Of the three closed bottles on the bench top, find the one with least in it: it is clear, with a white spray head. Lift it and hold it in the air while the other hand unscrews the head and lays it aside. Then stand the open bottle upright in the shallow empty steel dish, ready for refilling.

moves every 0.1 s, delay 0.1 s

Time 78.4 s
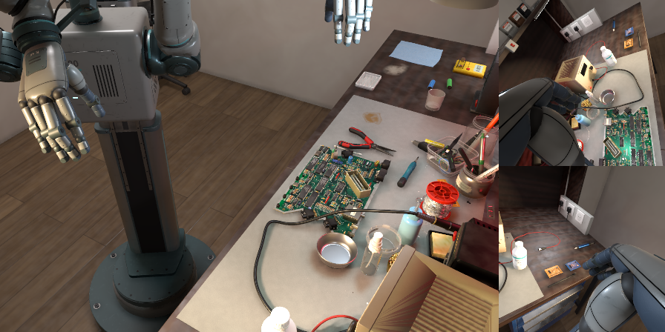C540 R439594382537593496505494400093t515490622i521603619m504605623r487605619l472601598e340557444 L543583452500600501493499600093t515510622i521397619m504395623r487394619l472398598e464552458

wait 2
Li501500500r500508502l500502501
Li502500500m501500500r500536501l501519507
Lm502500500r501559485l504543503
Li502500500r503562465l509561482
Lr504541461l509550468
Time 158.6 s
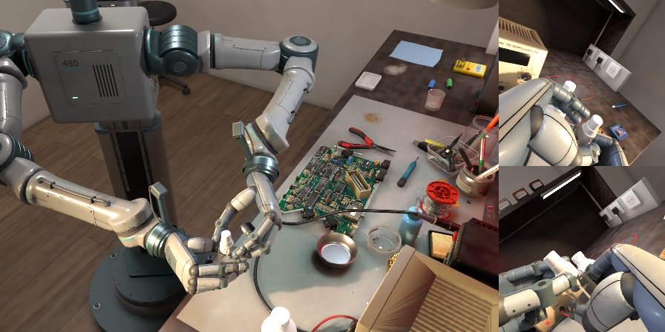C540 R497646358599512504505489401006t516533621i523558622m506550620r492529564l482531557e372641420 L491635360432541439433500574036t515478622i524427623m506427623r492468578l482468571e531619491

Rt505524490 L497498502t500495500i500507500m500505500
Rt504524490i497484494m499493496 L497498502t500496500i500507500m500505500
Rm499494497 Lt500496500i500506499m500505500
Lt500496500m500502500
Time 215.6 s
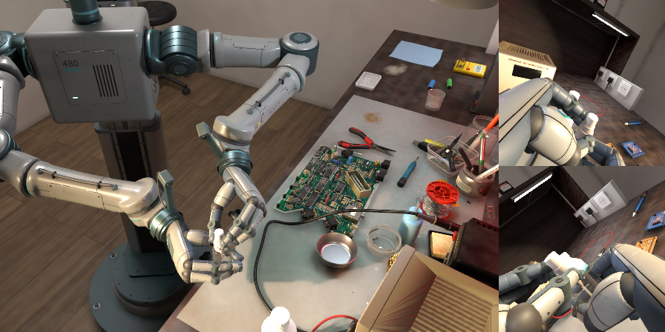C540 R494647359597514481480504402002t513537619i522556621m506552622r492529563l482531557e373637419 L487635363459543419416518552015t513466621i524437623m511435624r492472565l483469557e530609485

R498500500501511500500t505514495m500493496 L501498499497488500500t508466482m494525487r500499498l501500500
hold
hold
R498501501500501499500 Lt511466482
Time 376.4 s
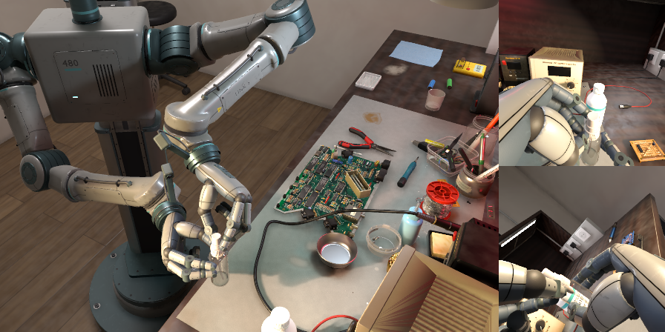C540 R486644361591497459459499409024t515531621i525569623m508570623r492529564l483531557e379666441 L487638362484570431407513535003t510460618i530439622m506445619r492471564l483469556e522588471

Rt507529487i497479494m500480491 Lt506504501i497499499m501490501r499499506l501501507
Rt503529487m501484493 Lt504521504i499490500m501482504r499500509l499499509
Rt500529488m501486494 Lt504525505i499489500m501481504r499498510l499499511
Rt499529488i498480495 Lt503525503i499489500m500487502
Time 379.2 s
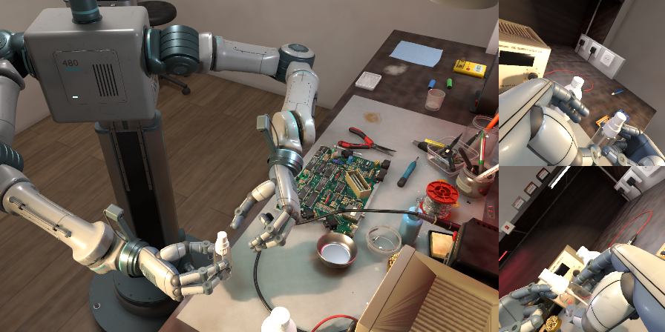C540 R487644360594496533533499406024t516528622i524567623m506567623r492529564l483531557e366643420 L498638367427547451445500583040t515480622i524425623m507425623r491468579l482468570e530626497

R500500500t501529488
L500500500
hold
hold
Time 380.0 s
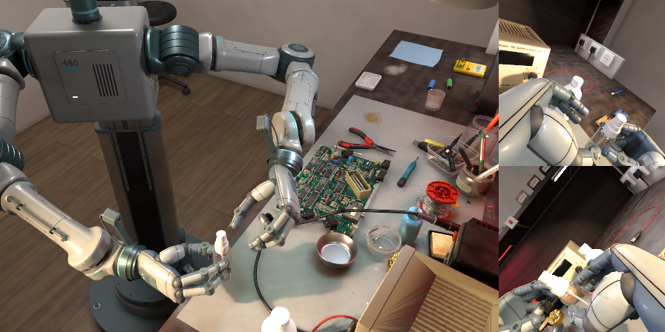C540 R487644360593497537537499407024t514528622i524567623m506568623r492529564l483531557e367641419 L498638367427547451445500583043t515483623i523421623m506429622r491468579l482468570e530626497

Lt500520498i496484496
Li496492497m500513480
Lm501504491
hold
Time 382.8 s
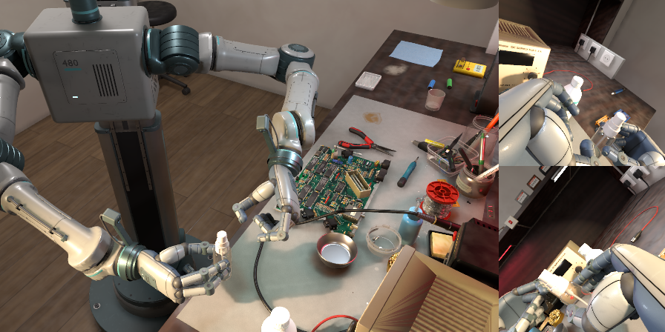C540 R487644360593497537537499407024t515528622i524567623m506568623r492529564l483531557e367641419 L498638367427547451445500583019t516479605i517426605m506464587r491468578l482468570e530626497

L492501495
L489501493
L489501492
L489500491
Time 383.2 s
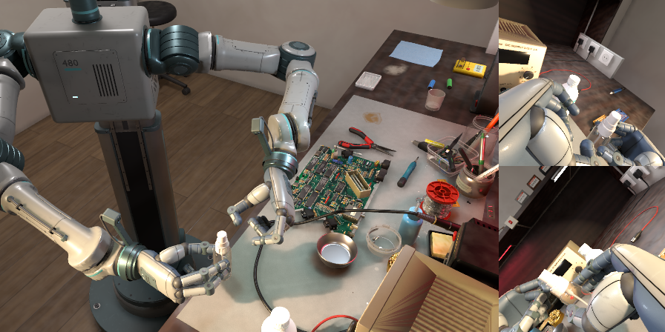C540 R487644360593497537537499407024t515528622i524567623m506568623r492529564l483531557e367641419 L495638366427547451445500583019t516479605i517426605m506464587r491468578l482468570e530623495

L489501492
L490501493
L491501494
L492500495
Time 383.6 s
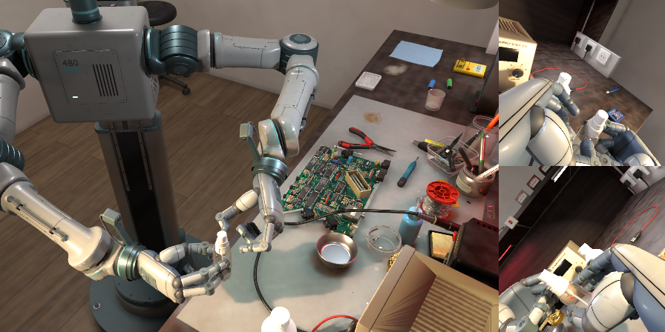C540 R487644360593497537537499407024t515528622i524567623m506568623r492529564l483531557e367641419 L490639362426547451445500583019t516479605i517426605m506464587r491468578l482468570e531615490

L494500496
L497500498
L499500499
hold
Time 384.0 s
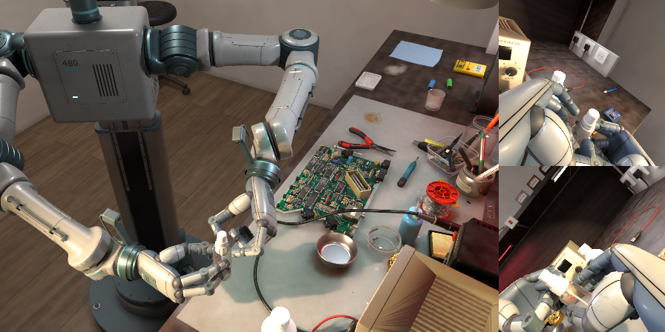C540 R487644360593497537537499407024t515528622i524567623m506568623r492529564l483531557e367641419 L487638360426547451445500583019t516479605i517426605m506464587r491468578l482468570e531613488

hold
L498501498t501496499i501505500
L497501497
L497501497t501496499i501505500
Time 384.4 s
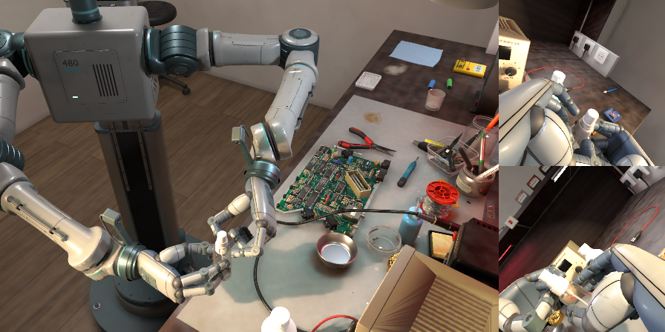C540 R487644360593497537537499407024t515528622i524567623m506568623r492529564l483531557e367641419 L487639360426547451445500583018t516478605i517426605m506464587r491468578l482468570e531612488

L497501497t500497500i500505500
L498501498t500497500i500505500
L499500499i500505500
L499500499t501497500i501505499
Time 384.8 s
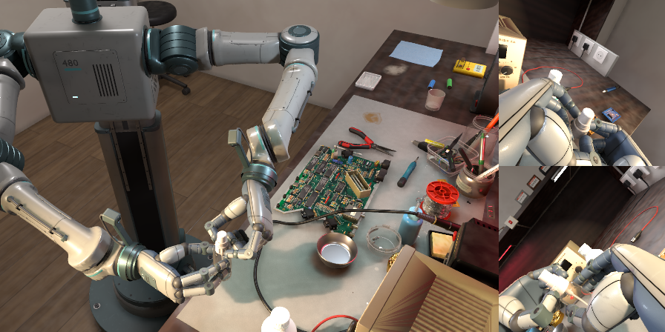C540 R487644360593497537537499407024t515528622i524567623m506568623r492529564l483531557e367641419 L486639359426547451445500583009t517473604i518434605m506464587r491468578l482468570e530610486

Lt501497500i501505499
L499500499t500499500i500501500
Lt500499499i500502499m500501499r500501499l501500499
L498500499t500497498i500504498m500502496r500501496l501501496
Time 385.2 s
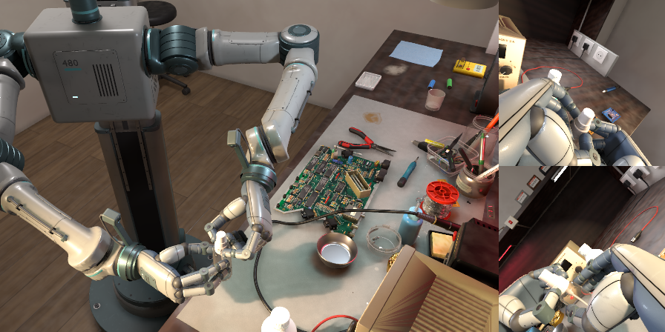C540 R487644360593497537537499407024t515528622i524567623m506568623r492529564l483531557e367641419 L485639359426547452445500584007t517472605i518436605m506464587r491468578l482468570e530609486

Ll502501496
Lt500496499i501505498m500502496r500501496l502501496
Lm501502496r500501496l502500496
Lm501502496r500501496l501501496
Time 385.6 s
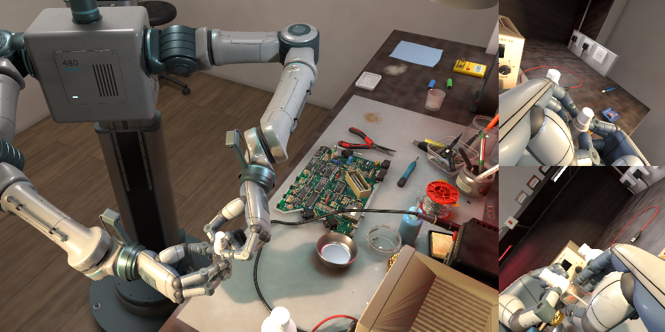C540 R487644360593497537537499407024t516528622i524567623m506568623r492529564l483531557e367641419 L485639358426547452445500584004t518470604i518437605m506466583r491469575l483469566e530609485

Lm500501496r500501496l501500496
Lm500501496r500501496
hold
Lt500498499m500501496r500501496l500500498
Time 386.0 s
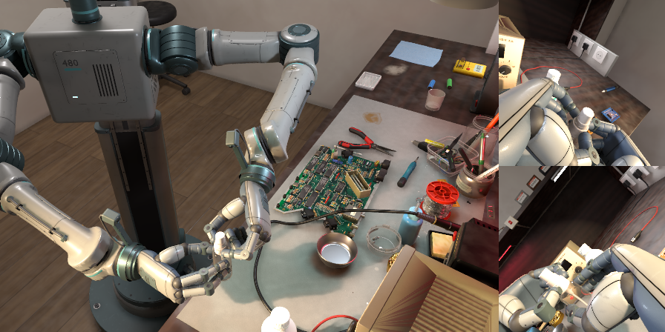C540 R487644360593497537537499407024t516528622i524567623m506568623r492529564l483531557e367641419 L485639358426547452445500584003t517470604i518436605m507467579r492470571l484469561e530609485

Lt500499499i500504498m500500497l500499500
L499500499t500500499m500499499r500500498l500500502
Li501503499m500499502r500499500l500500504
L498500499m500499504r500499502l500500504
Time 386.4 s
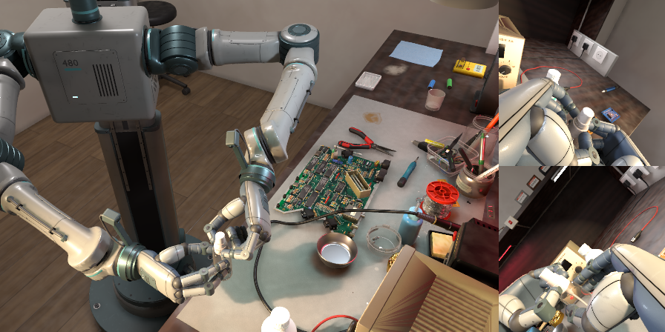C540 R487644360593497537537499407024t516528622i524567623m506568623r492529564l483531557e367641419 L485639358426547451445500584003t518470604i518436605m507468575r492471568l483469560e530609485

L498500499m500499505r500499503l500499504
L498499498i500502499l500499504
L498499498t500501500m500499503r500500502l500499504
L497500498m500499503
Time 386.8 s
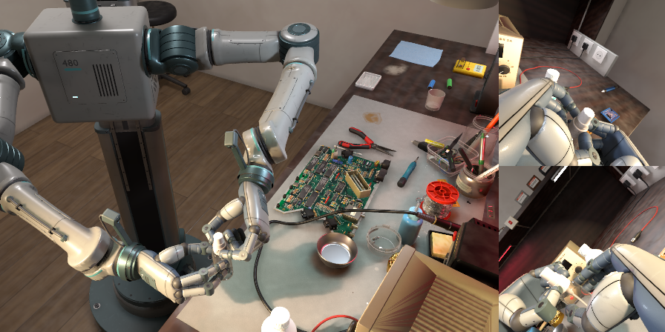C540 R487644360593497537537499407024t516528622i524567623m506568623r492529564l483531557e367641419 L484639358426547451445500583004t517470604i519436605m507467580r492470572l483469564e530608485

R501500501 Lr499500501
Lr499500501l500500502
Lt500499500
Lm499499503
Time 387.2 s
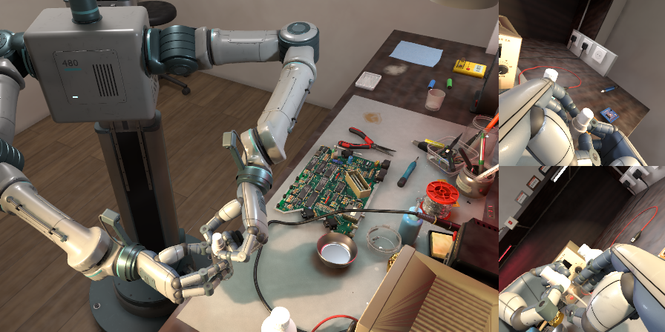C540 R487644360593497537537499407024t516528622i524567623m506568623r492529564l483531557e367641419 L484639357426547452445500584005t517472604i518437605m507466581r491470574l482469567e530607484

Rt503532486i497482495m499483493 Lt500497499i500503499
Rt503535483i497480494m499482492 Lt501491497i502510496m500499501r500500498l501500500
Rt504536483i497479494m499481492 Lt502484493i504516491m500500498r500500496l502500497
L499500500499500500500t502480489i504521486m501501496r501501496l502500496
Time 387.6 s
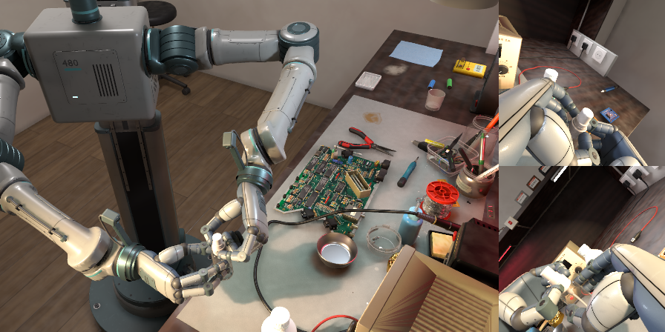C540 R487644360593497537537499407024t516528622i523567623m506567622r492529564l483531557e367641419 L484639358426547452445500583003t518470604i518438605m506466581r491470574l482469567e530607484

Lm500501496r500501496
Rt504536482 Lt502479489i505520486m500501496r500501496l501500496
Lm500501496r500501496l501500496
Lt502482491i503517488m500501496r500501496
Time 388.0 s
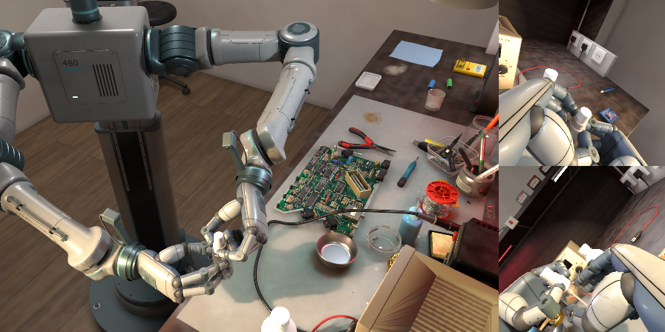C540 R487644360593497537537499407024t515528622i523567623m506567623r492529564l483531557e367641419 L483639358426546451445500584000t518468603i519440604m507467575r492471570l483469562e530607484

Lt502486494i503514491m500501496r500501496l501500496
Lm500501497r500500496
Lt501492496i502511493m500500497r500500496l500500497
R501500500499501500500 L500500500500499500500t500493497i502511494l500500499
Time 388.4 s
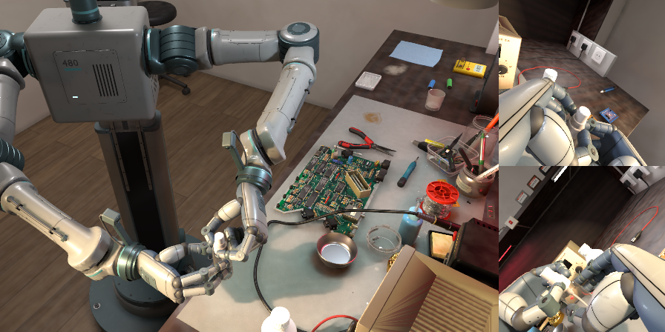C540 R487644360593497537537499407024t516529622i523568623m506568623r492529564l483531557e367641419 L483639358426546451445500584000t518467603i518439605m507468571r492472566l483469558e530607484

R500500501499506500500 L500500500501495500500m500500499r500499497
R500500503500512500500 L500500500501490499500
R499500503500514500500 L500500500500488499500t501491495i503514491
R499500503500515500500t503534483i498478493 L500500500499488500500t502489495i504517489
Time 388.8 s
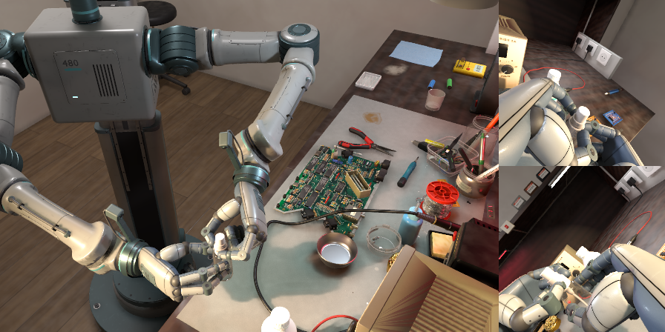C540 R487644360596497529529499404024t516529621i523568623m506568623r492529564l483531557e365644420 L483639357430547447439500579000t517467603i518438606m507468569r492471564l483469556e530608484

R499501503500516500500 L501501500499488500500t502488495
R499501502500515500500 L500501500500488500500
R499501502500515500500 L500500500500488500500t502487495i503516489
R499501502500515500500t504534484m499480491 L500500500500488500500t503485493i504518486
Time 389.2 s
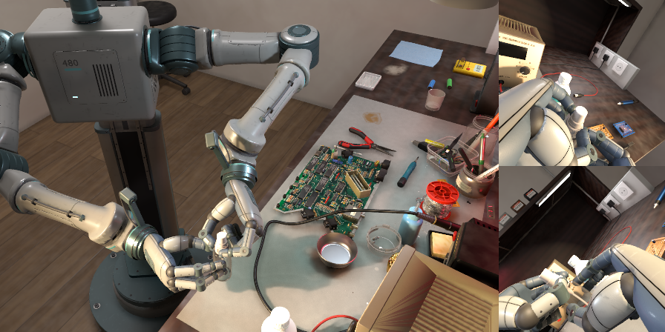C540 R487644361600497505505498400024t515529621i524568623m506568623r492529564l483531557e365656427 L484640357442547434425500566000t517466602i518440605m507467570r492471563l483469556e530608482

R499501501501509500500 L500500500500492500500t503483491i504519485
Lt503481489i503517485
hold
R500501499500501500500
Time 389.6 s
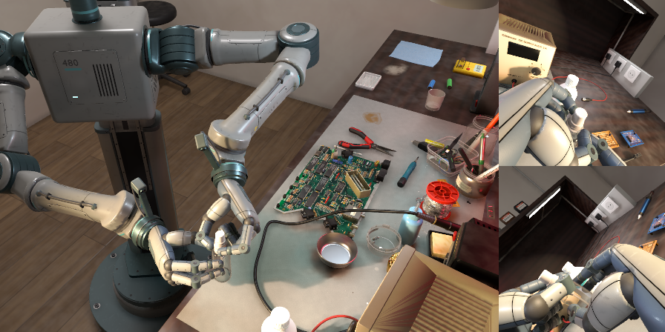C540 R487644361600497495495499400023t514529621i525567623m505569623r492529564l483531557e366659430 L484640357448547429420500560000t518466604i520443605m507467570r492471563l483469556e529606481

Rt506534484i496479494m500479490
R500501500500502500500
R500501501500506500500 L500499500500495500500
R500501502500510500500e513516517 L500499500500491500500
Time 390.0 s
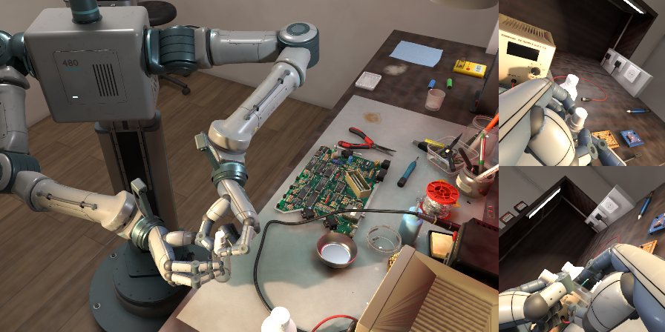C540 R487644361600497493493498400024t515529621i523568623m507568623r492529564l483531557e367660431 L484640357448547429419500559000t518465604i519443605m507467570r492471563l483469556e529606480

R500501502500513500500 L500499500500490500500
R500501502501513500500 L499499500500490500500
R500501501501513500500e514506512 L499499500500490500500t501482486i503513486
R500501501500513500500e512501506 L499499500500490500500
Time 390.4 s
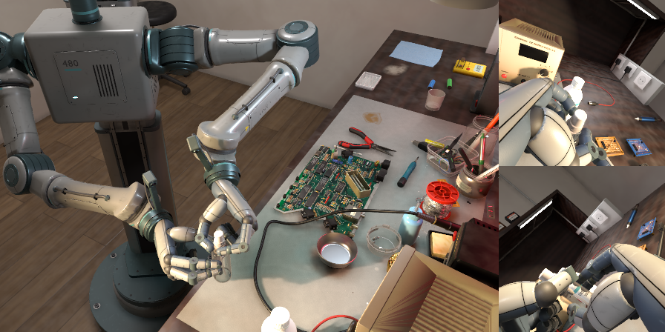C540 R487644362597497477477498403023t514530621i523568623m507569623r492529564l483531557e373665437 L484640356458547422412500548000t519466605i520446604m506467570r492471563l483469556e528602476

R501500502500513500500t506533485m498478489e511497502 L499499501500490500500
R501500502500513500500e511495500 L499499501500490500500
L499500500500493500500
R501501500501503500500 L499500500
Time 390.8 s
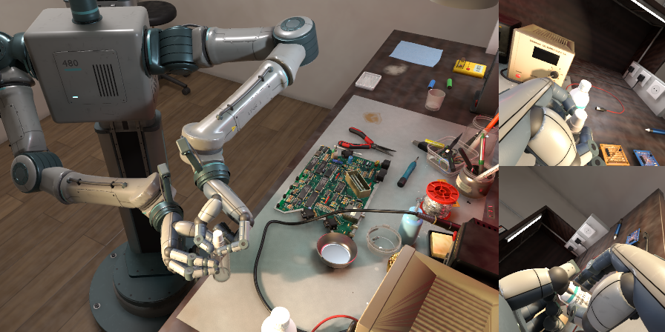C540 R487644362593497462462498407024t515529621i523567623m507568623r492529564l483531557e376664438 L485640356467547418407500537000t521464605i520445604m506468568r492471563l483469556e526599472

Lt499477483i504519483
R502500500500501500500t505535483
hold
hold
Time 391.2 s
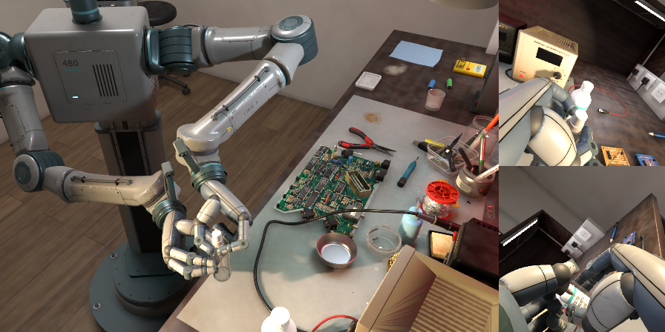C540 R487644362591497459459498409024t515528622i523567623m507567622r492529564l483531557e377664438 L485640356469546417406500535000t521463606i520446604m506469566r492471563l483469556e526598471

Rt505534485i498481494m498481492 Lt500482487i503514488m501499502
Rt504531487i498483495m498483493 L500500502t500493496i501505496m500500501r500500499
R501501499500497500500t504529488i499484495m498484493 L500500503t500501500i500499500m499500500r500500499
R500501498500495500500t504528489i499486496m499486494 L500500503t500503499i500497500m499500500r499500500
